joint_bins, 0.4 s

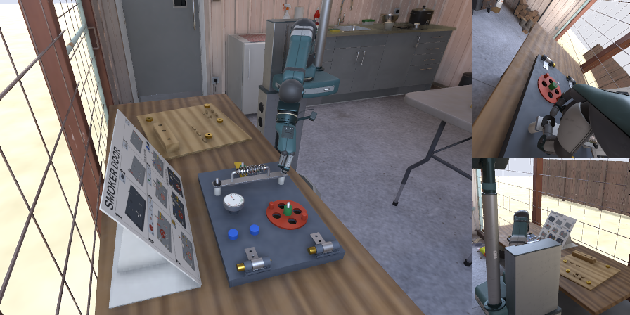R joints 34 57 58 27 -10, 688 -418 80, -5 -10 -99, 90 -44 0, 10, tips 17 29 107, 19 62 107, 6 45 63. Torso joints 630. Base. Camera 1330 -804 581, -80 29 -53, 33 94 1

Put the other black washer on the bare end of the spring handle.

128 129 129 126 128 0 128 128 128 128 128 128 128 128 128 128 128 128 128
